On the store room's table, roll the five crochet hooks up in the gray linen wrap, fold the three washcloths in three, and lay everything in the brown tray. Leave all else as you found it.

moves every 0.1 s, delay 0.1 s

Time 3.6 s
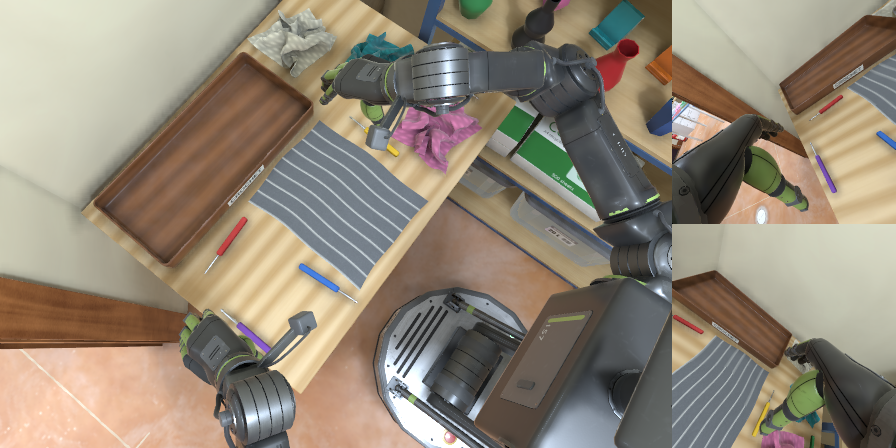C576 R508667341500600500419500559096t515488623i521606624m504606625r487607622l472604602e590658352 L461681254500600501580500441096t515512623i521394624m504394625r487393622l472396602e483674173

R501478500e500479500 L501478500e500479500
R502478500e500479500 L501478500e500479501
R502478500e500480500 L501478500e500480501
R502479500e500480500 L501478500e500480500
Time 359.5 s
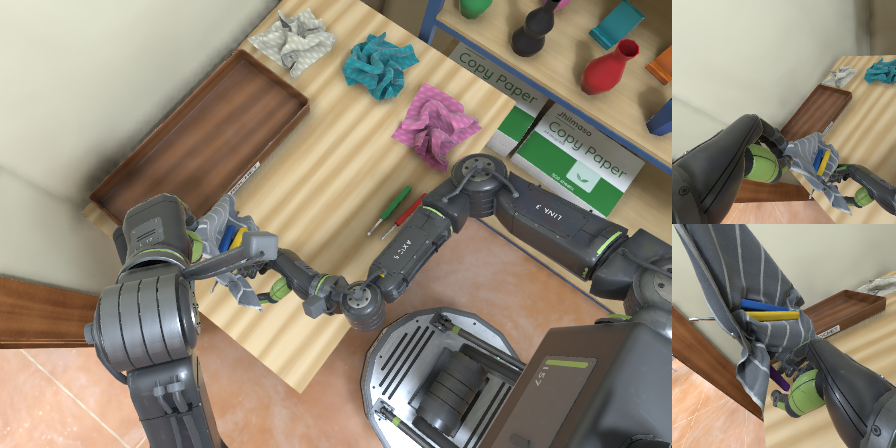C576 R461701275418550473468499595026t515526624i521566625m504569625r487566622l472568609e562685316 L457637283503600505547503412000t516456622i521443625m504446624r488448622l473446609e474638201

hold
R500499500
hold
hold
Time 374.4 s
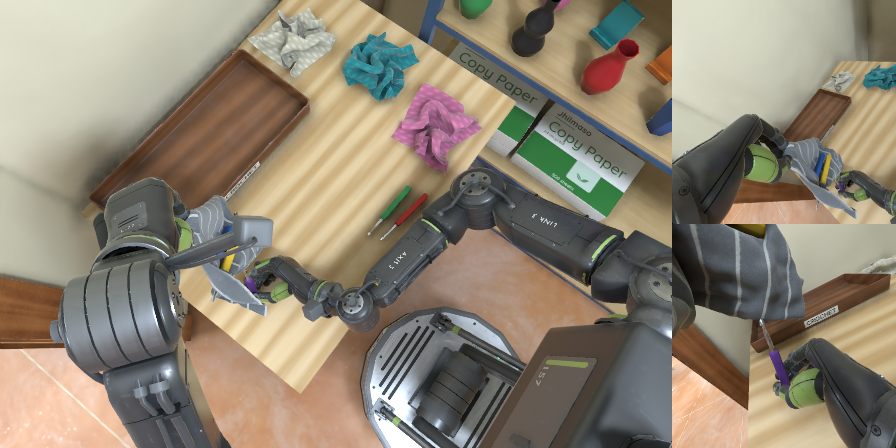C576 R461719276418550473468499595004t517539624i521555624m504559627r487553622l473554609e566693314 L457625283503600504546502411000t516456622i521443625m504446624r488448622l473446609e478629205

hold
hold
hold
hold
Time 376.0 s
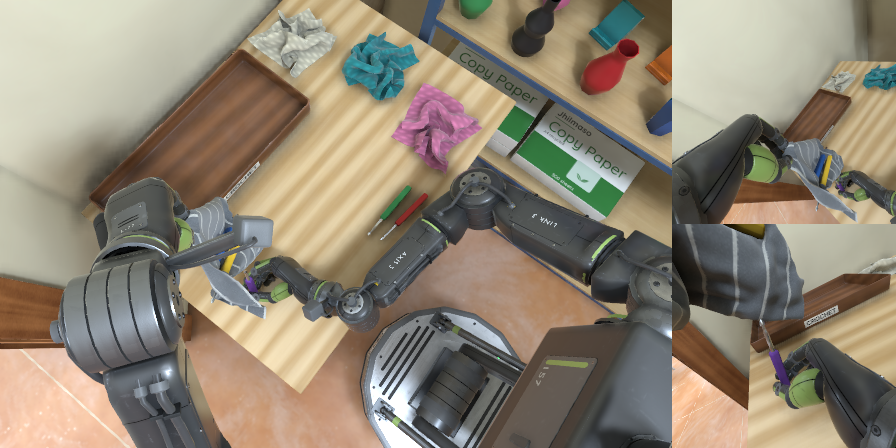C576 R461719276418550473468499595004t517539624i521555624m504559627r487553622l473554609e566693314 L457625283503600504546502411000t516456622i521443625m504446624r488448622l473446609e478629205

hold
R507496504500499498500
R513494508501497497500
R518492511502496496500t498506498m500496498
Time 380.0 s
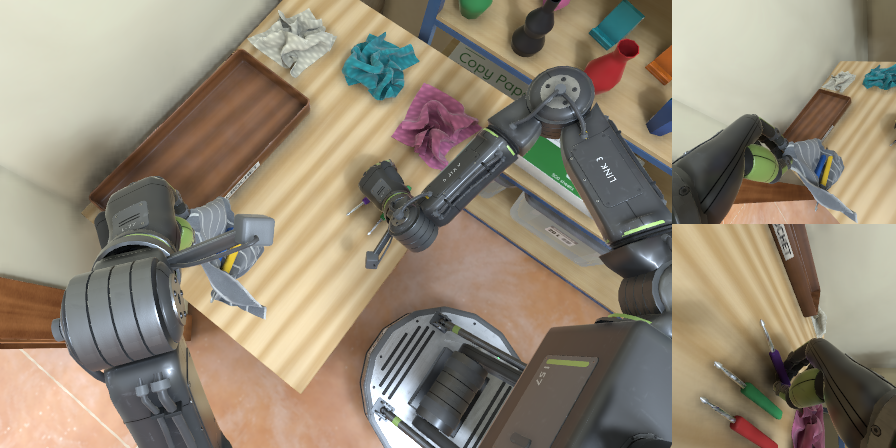C576 R528727331533587537426500567003t516539624i521555624m504559626r487553622l473554609e587656340 L457625284503600504546502411000t516456622i521443625m504446624r488448622l473446609e478629205

hold
hold
R499499498
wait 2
R501499500t500506498r500501501
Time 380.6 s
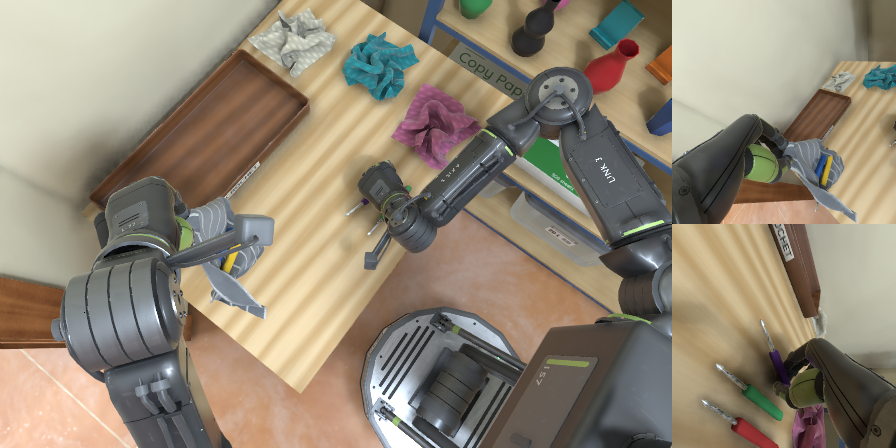C576 R527727331533587537426500567003t516539624i521555624m504559626r487553622l473554609e586656340 L457625284503600504546502411000t516456622i521443625m504446624r488448622l473446609e478629205

hold
Rt500503499i500499500m500498499
Rt499500500i500499500m500499500r500499499
Rt500498500i500502500m500502500r500501499l500502500
Rt500496500i500505500m500504500r500504499l500505500
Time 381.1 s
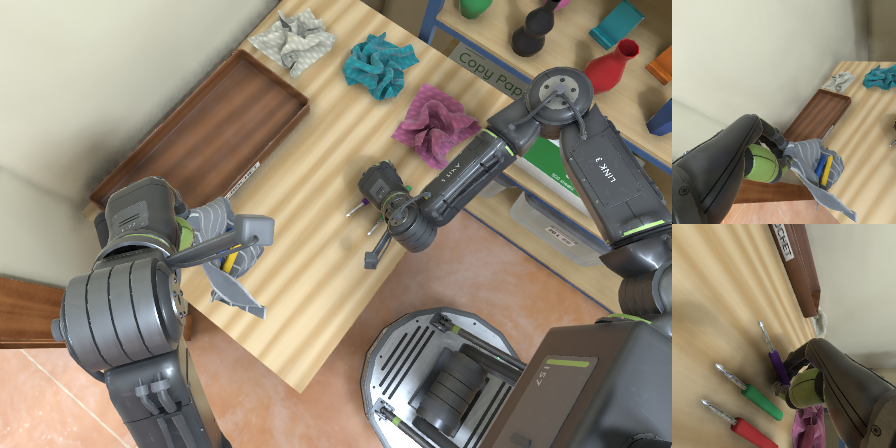C576 R527727331533587537426500567005t516538624i521555625m504559626r487554622l473554609e586656340 L457625284503600504546502411000t516456622i521443625m504446624r488448622l473446609e478629205

Rt499492500i500510500m500508499r500512500l500510500
Rt499491500m500506499r500510500
Rt499494500i500508501m500503499r500508500l500507500
Ri500506501l500506500
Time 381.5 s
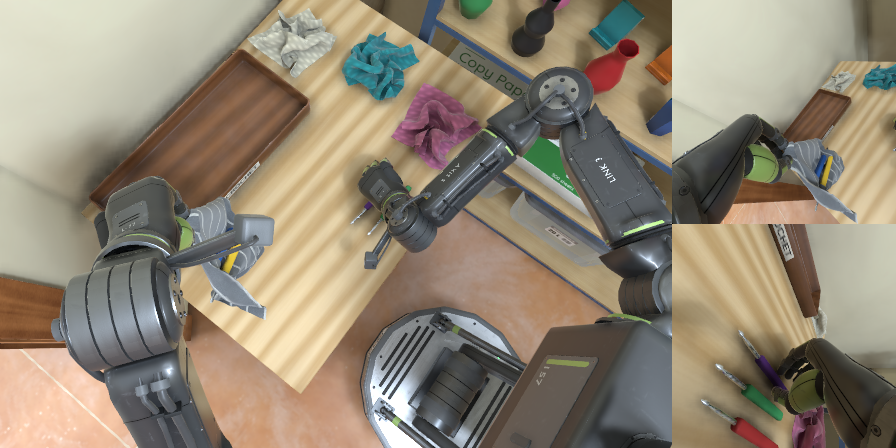C576 R527727331533587537426500567022t515529624i521565624m504567625r487565621l473564609e587656340 L457625284503600504546502411000t516456622i521443625m504446624r488448622l473446609e478629205

R501498499i500504501
hold
R500496499
R499493497i500498500
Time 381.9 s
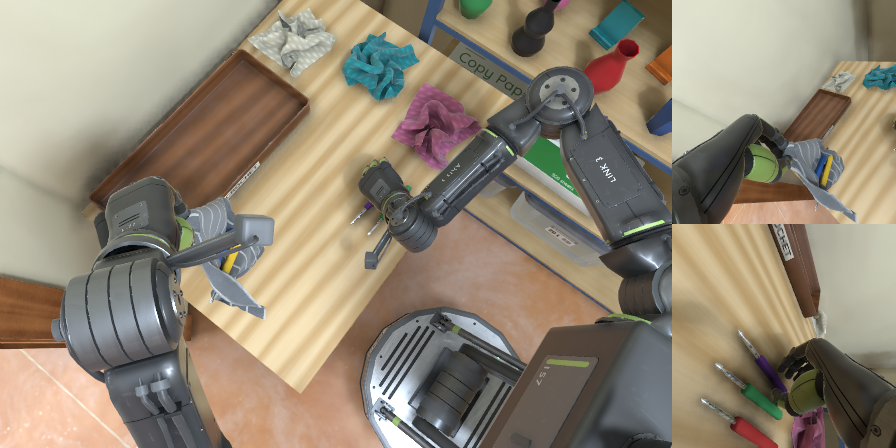C576 R527727331533587537426500567024t515528624i521569625m504566625r487566621l473568609e587656340 L457625284503600504546502411000t516456622i521443625m504446624r488448622l473446609e478629205

R499493497i500497500
hold
hold
hold
R500492499498500502500 L501500499
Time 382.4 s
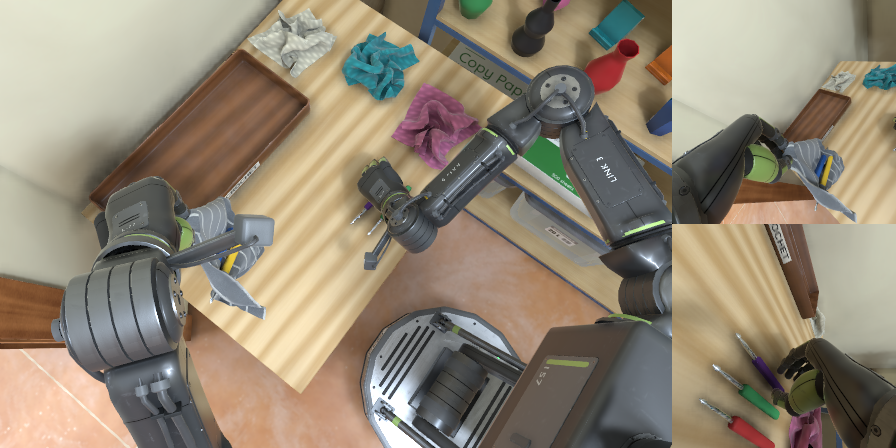C576 R527725330533587537426500567023t515528624i521566625m504566625r487566621l473569609e586655340 L457625284503600504546502411000t516456622i521443625m504446624r488448622l473446609e478629205

R500484498495500504500t500499500 L501502500
R499479497493500506500 L502503500
R499478496492500508500i500501500r500501500l500501500e516490505 L502503500
R498478494492500509500e517488505 L502504500
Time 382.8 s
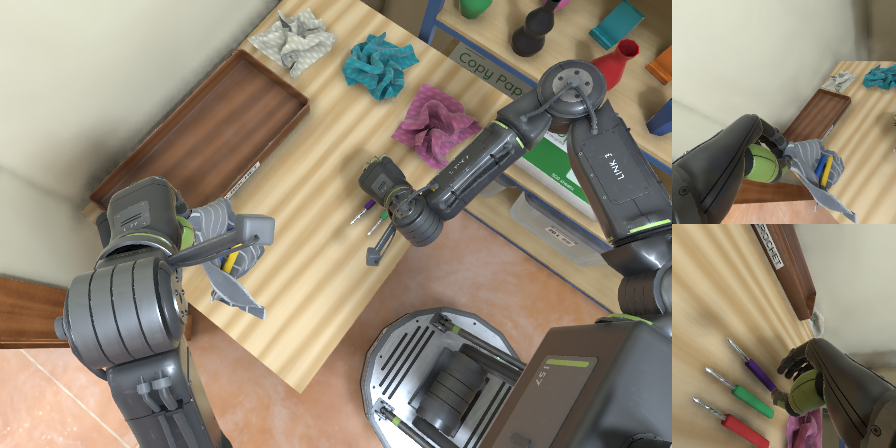C576 R526719329527591530426500567024t515527624i521566625m504566625r487566621l473569609e592652342 L458627284503600504546502411000t516456622i521443625m504446624r488448622l473446609e477630205

R498479493491499510500t500499500m500501500 L502505500
R497480491490498511500i500501500 L502505500
R497481490490498513500i500501500r500501500l500501500 L502505500
R496482488491497514500m500501500 L502505501
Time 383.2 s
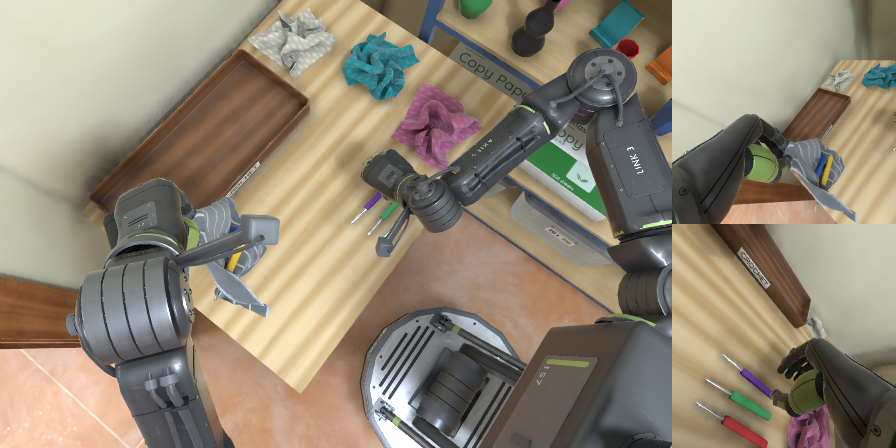C576 R524712326514597519425498566025t515527624i521567625m504567625r487567621l473569609e599649344 L458629284503600504546502411000t516456622i521443625m504446624r488448622l473446609e477631205

R496484487491496515500t500499500i500501500m500501500r500502500l500501500 L502506501
R496485486491496515500m500501500 L502507501
R495485484492495516500t500498500i500501500m500501500l499501500 L502507500
R494485482493494517500 L502506501
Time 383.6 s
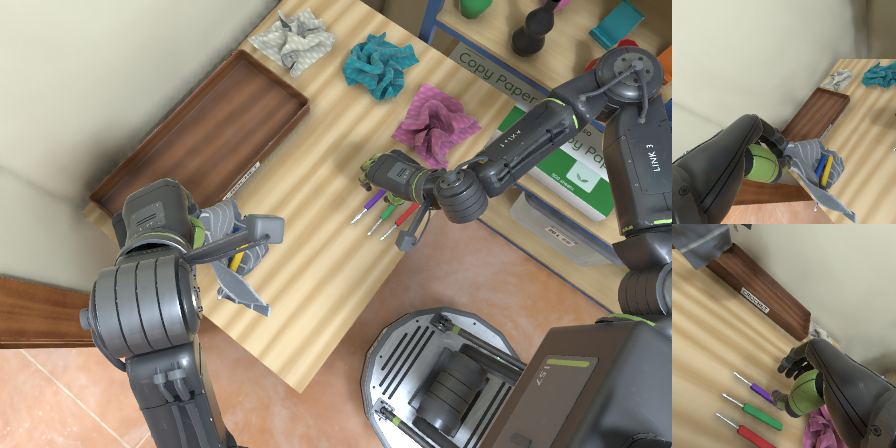C576 R521704320489599504423489562027t515526624i521568625m504568625r487569621l473570609e611651345 L459632286503600504546502411000t516456622i521443625m504446624r488448622l473446609e476634205

R493485482494494517500i500501500m500501500r500501500l500502500 L502506501
R491485481496495517500l500501500 L503506501
R489486480497495517500i500501500m500501500l500501500 L502506500
R487487480499494516500e500508500 L501506500
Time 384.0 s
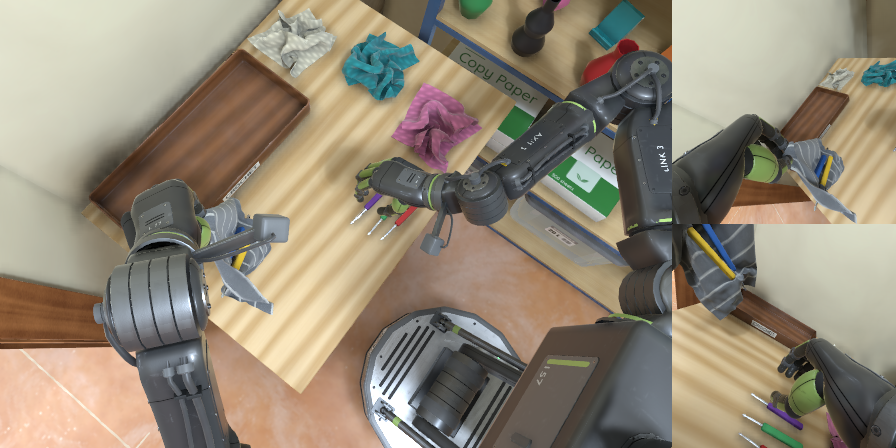C576 R517698312465594495422474557029t515525624i521569625m504569625r487570621l473572609e615655345 L460635287503600504546502411000t516456622i521443625m504446624r488448622l473446609e475636205

R487488482501494515500t500499501i500501500m500501500e497507500 L501506500
R487490483502494514500 L502505500
R488492484502494513500 L502505500
R488492485502495512500 L502504500
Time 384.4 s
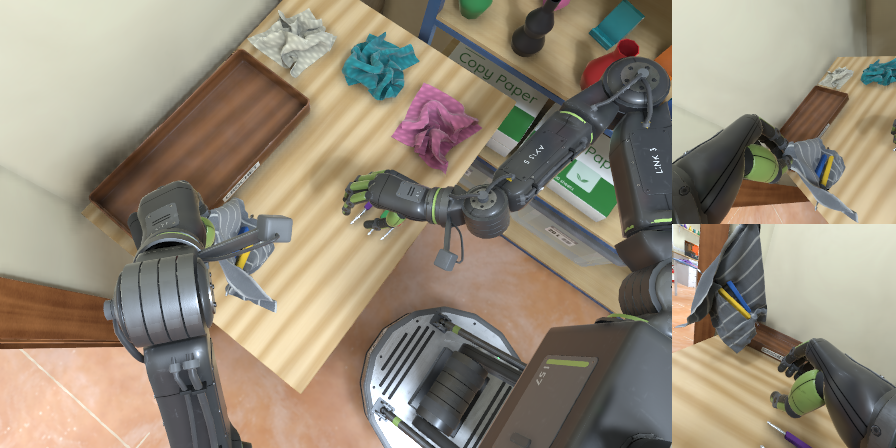C576 R511694305448585492424459551031t515524625i521570625m504570625r487570621l472572609e614657345 L460638287503600504546502411000t516456622i521443625m504446624r488448622l473446609e475638205

R489494487503496511500l500501500 L501504500
R491495490503496509500 L501502500
R492496491502497507500 L501502499
R496497494501499504500
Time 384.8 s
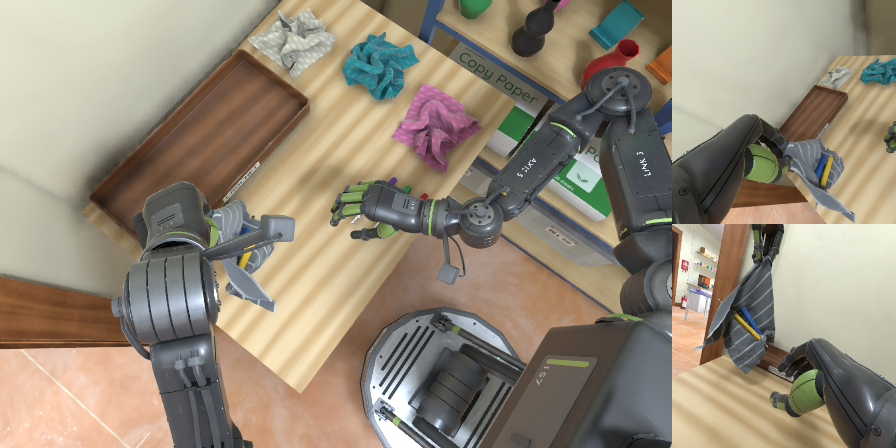C576 R506691300436576491429445544031t515524625i521570625m504570625r487570621l472573609e612662344 L460640288503600504546502411000t516456622i521443625m504446624r488448622l473446609e475639205

hold
L501499499
hold
hold
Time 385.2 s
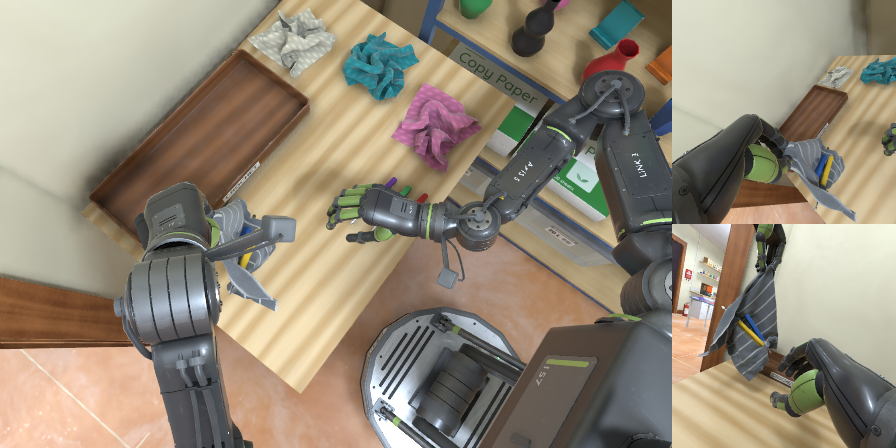C576 R504690299434574491430443543031t515524625i521570625m504570625r487570621l472573609e610664344 L460640288503600504546502411000t516456622i521443625m504446624r488448622l473446609e475640205

hold
L500499498
hold
L500498498
hold
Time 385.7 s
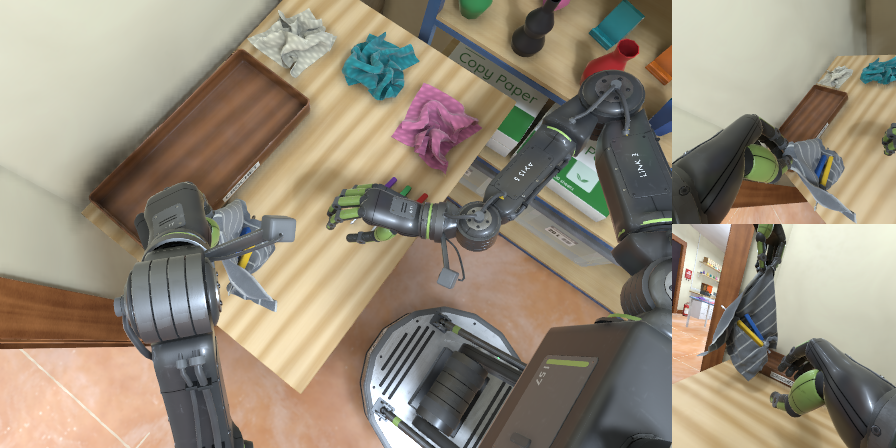C576 R504691299434574491430443543031t515524625i521570625m504570625r487570621l472573609e610664344 L460640288503600504546502411000t516456622i521443625m504446624r488448622l473446609e475640204

hold
hold
hold
R500499500 L504499496500499500500
R500499500500500499500 L507499493
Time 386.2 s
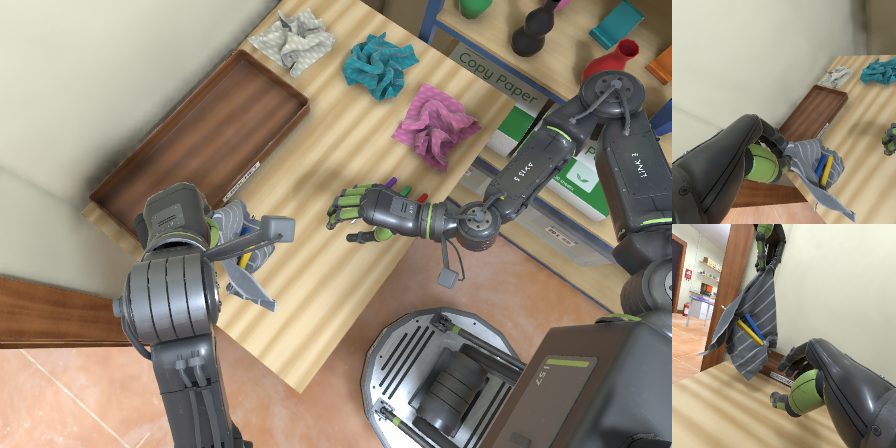C576 R504691299434574491430443543031t515524625i521570625m504570625r487570621l472573609e610664344 L460640288503600504546502411000t516456622i521443625m504446624r488448622l473446609e475640204

R501499500500501498500 L509499492500498500500
R501499500 L510500491500498500500
R501499501500501498500 L512500491500497500500
R501499502500501498500 L513500490500497500500
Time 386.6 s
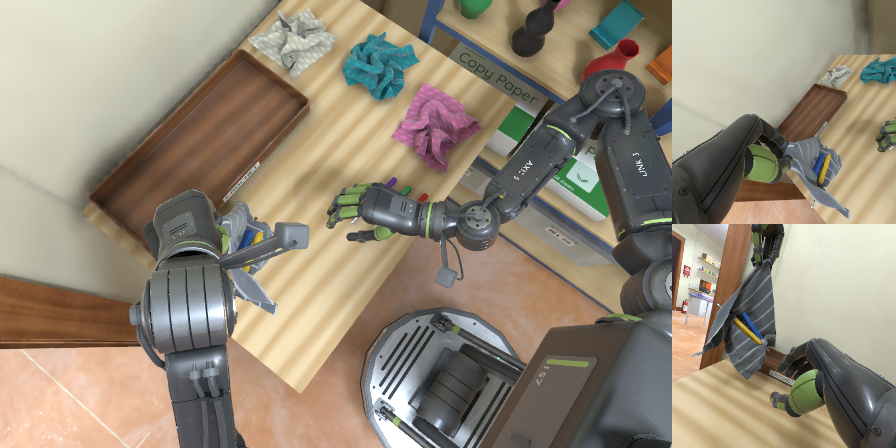C576 R504691299435575492429444543031t515524625i521570625m504570625r487570621l472573609e610663344 L464641285503600504548502413000t516456622i521443625m504446624r488448622l473446609e474641202

R501499501500501498500 L513500489500497500500e497501491
R502500501500502498500 L514501489500497500500
R501500501500502497500 L515502489500497499500
R501500502500502497500l500499500 L515504488500496499500
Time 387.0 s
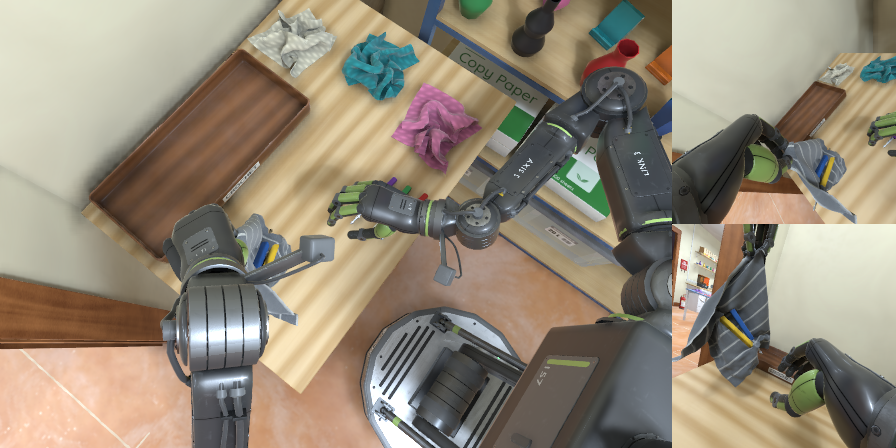C576 R505691300437577493429446545031t515524625i521570625m504570625r487570621l472573609e610662344 L469641281503600504552502415000t516456622i521443625m504446624r488448622l473446609e473642199

R501499502500502497500 L516505487500496500500
R502499502500502497500 L517505487500496500500e498498491
R502499502500502497500 L516507487499496500500e497495485
R502499502500502497500i500499500m500499500 L516509487499496499500e498492486
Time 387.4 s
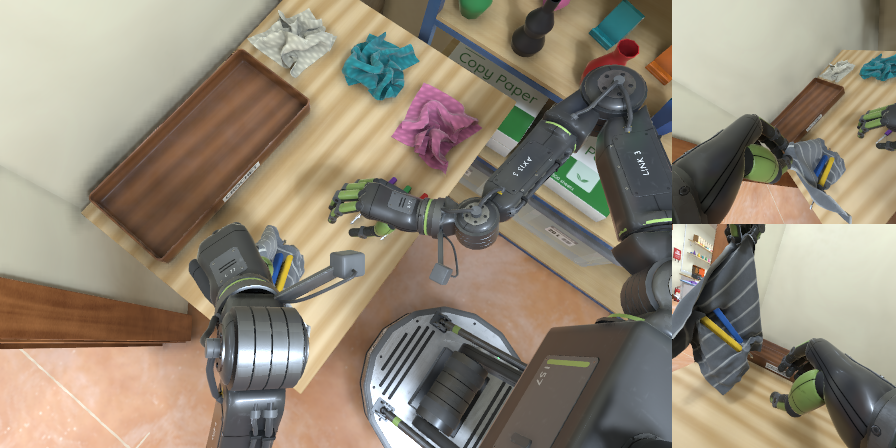C576 R505691302441580494428450547031t515524625i521570625m504570625r487570621l472572609e609661344 L476644276503600505557502418000t516456622i521443625m504446624r488448622l473446609e472643195

R501500502500502496500 L515512488500495499500e498498488
R501500502500502496500 L514515489500495500500e498500488
R501499503500502497500 L512519492500495500500e498500488
R501500503500502497500t500501500r500499500 L508521494500496499500e498505490
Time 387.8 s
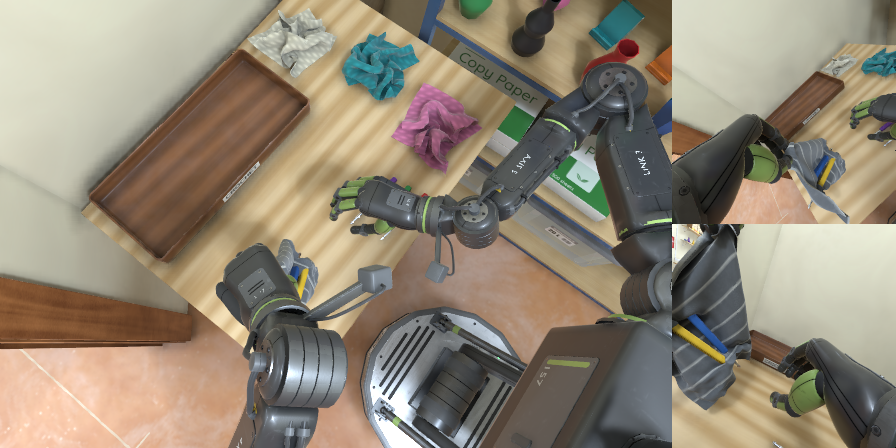C576 R506692303445583496426454550031t515524625i521569625m504569625r487570621l472572609e608659344 L482649271503600504563502422000t516456622i521443625m504446624r488448622l473446609e471642189

R502500503500502496500 L505523496e498511493
R502500503500503496500 L501524498
R501499503500503496500 L497523501
R501500503500502496500l500499500 L493523503501501500500
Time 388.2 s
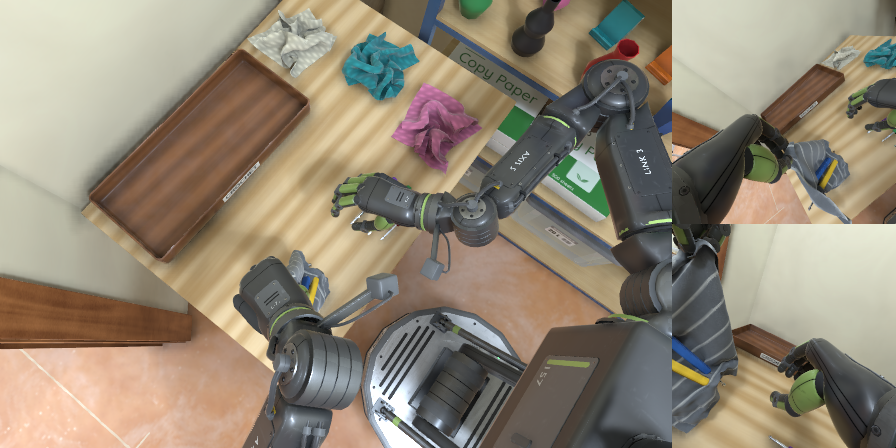C576 R507692305450586498426458553030t515524625i521569625m504569625r487569621l472572609e606657344 L484661270503600504566501425000t516456622i521443625m504446624r488448622l473446609e470647185

R501500503500502496500 L489522506502502499500
R502500503500502496500e495492499 L487520507502502499500
R502499503500502496500 L486519508502502499500
R502499503500503496500m500499500 L485518509502503499500
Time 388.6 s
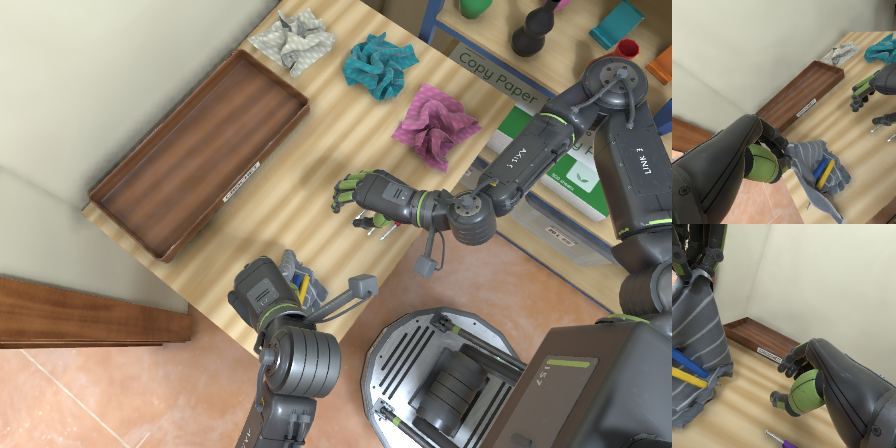C576 R507693307454589499425462555030t515524625i521569625m504569625r487569621l473571609e606655345 L480669273505600506564502423000t516456622i521443625m504446624r488448622l473446609e469652184

R501500503500503496500 L485518509502503499500
R501500503500502496500 L484518509503503499500
R501500503500502496500 L484518508503503499500
R502500503500503496500t500501500i500499500 L485518508503503499500
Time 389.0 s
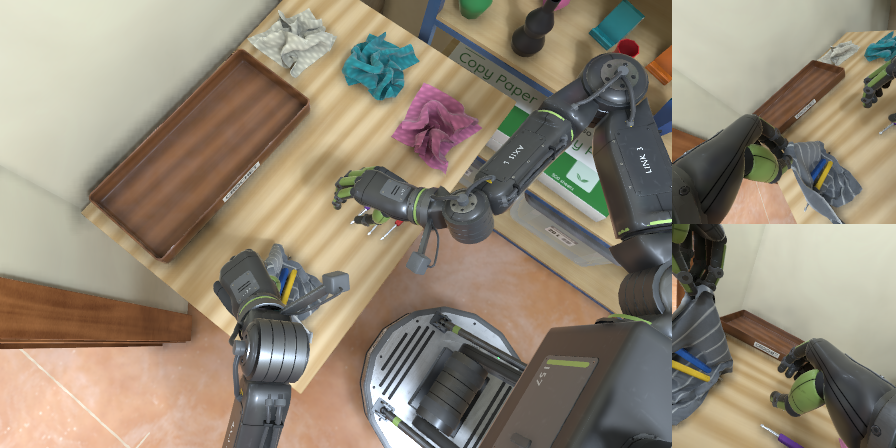C576 R508693308460592500425467558029t515524625i521569625m504568625r487569621l473571609e604653344 L473678277507599509561503421000t516456622i521443625m504446624r488448622l473446609e470658182

R502500503500503496500 L486518508503503499500
R502499503500502496500 L486519507503504499500
R501499503500502497500 L486519507503504499500
R501500503500502497500r500499500l500499500 L486518507504504499500
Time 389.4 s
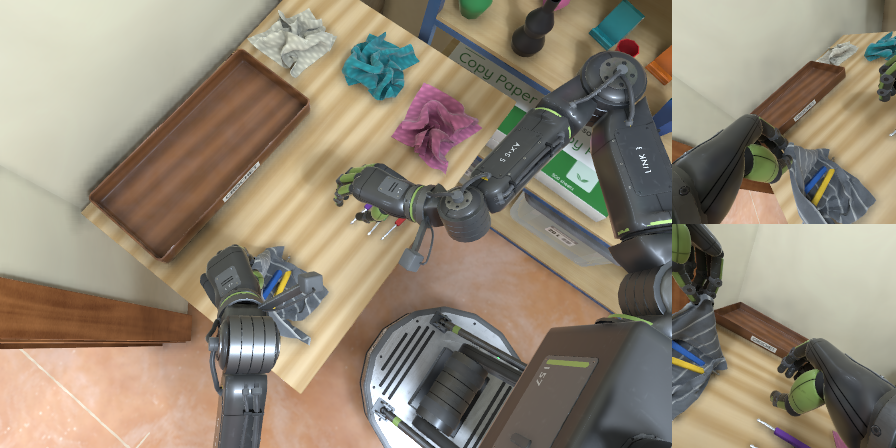C576 R508694310466594501426472561028t515525625i521568625m504568625r487569621l473571609e602652344 L465687281510599512556505417000t516456622i521443625m504446624r488448622l473446609e470665181

R502500503500502496500 L487517507504504499500
R502500503500502496500 L487517506504504499500e502509499
R501499502500502497500 L488516506504504498500e502508499
R501500502500502497500 L487515506504504499500e502508501
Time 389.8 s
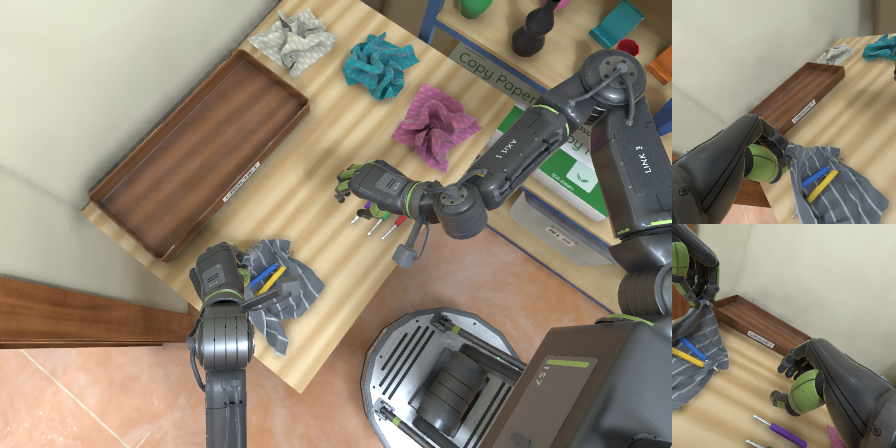C576 R509694312471596502426476563028t515525625i521568625m504568625r487568621l473571609e601651344 L460694284512598516552508415000t516456622i521443625m504446624r488448622l473446609e471668181

R502500503500502497500 L488516506504504499500
R502500503500502497500 L488515505504504499500
R501499502500502497500 L488514505504505499500
R501499502500502497500 L488513505504505499500
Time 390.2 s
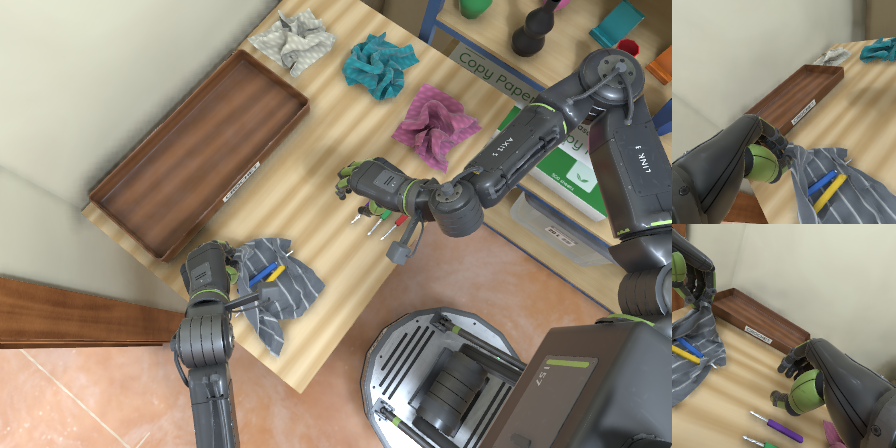C576 R509695313475597503427479565028t515525625i521568625m504568625r487568621l473571609e600650344 L455701287515597521546512412000t516456622i521443625m504446624r488448622l473446609e472672182

R501499502500502497500 L489512505504504499500
R502500502500502497500t500501500i500499500m500499500 L490512504504504499500
R502500502500501498500 L491510504504504499500
R501500502500501498500 L491509504504503499500
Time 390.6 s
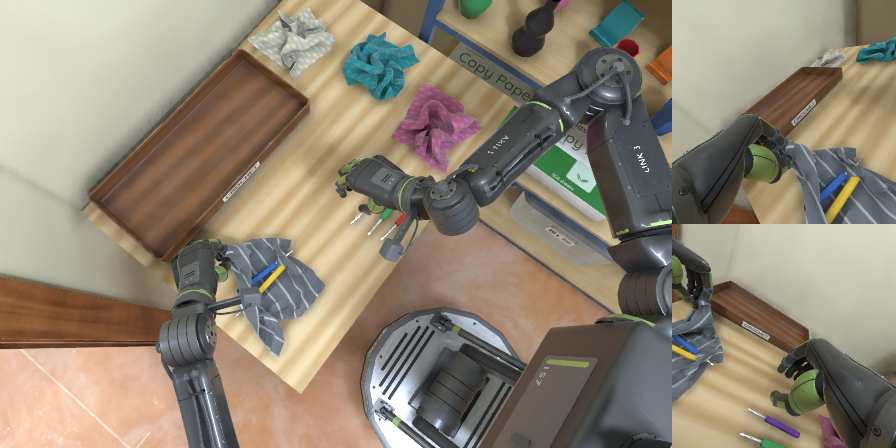C576 R510695314479598503428483567028t515525625i521568625m504568625r487568621l473571609e599649344 L449707290518595525540516410000t516456622i521443625m504446624r488448622l473446609e473676184

R501499501500501498500 L492509504503503499500
R501499501500501498500 L492508503503503500500
R501499501500501498500 L494507503503503500500
R501500501500501499500 L495506501503502500500
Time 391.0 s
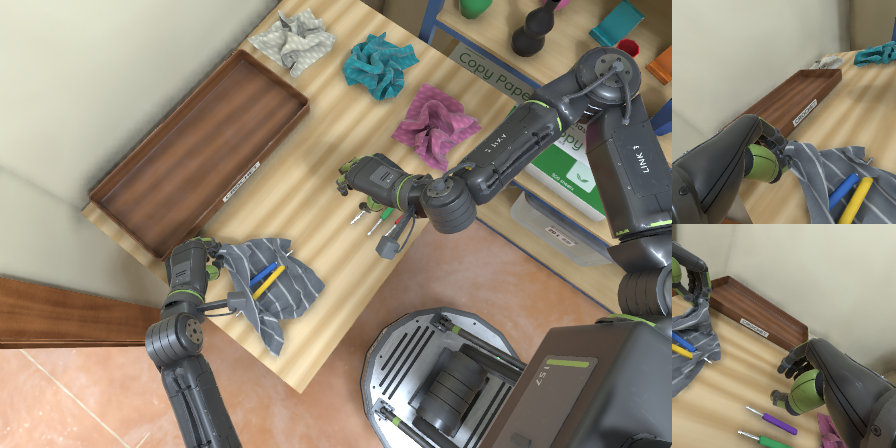C576 R510695315482598503428485568026t515526625i521567625m504567625r487568621l473571609e598649343 L446711292521594528536520409000t516456622i521443625m504446624r488448622l473446609e475678187

R501499500 L498503500
L500500500
L501498500500500500500
hold
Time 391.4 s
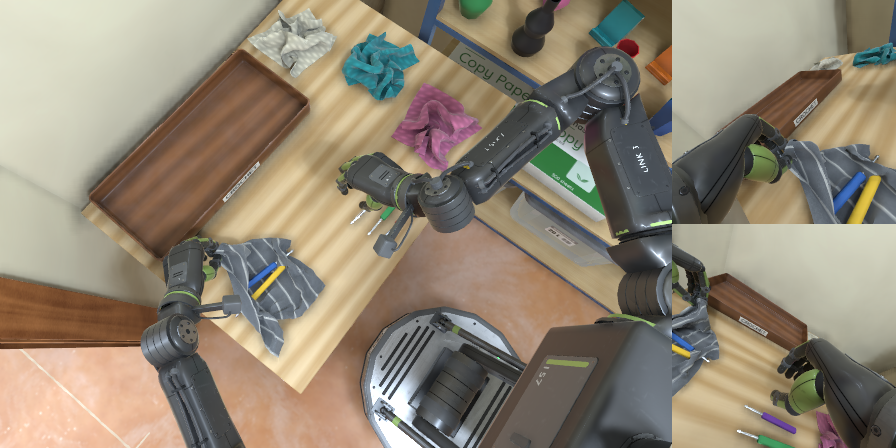C576 R510695316483599504429486569026t515526625i521567625m504567625r487568621l473571609e598649343 L444713293522593530534522409000t516456622i521443625m504446624r488448622l473446609e475680188

hold
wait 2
R502499499
hold
hold
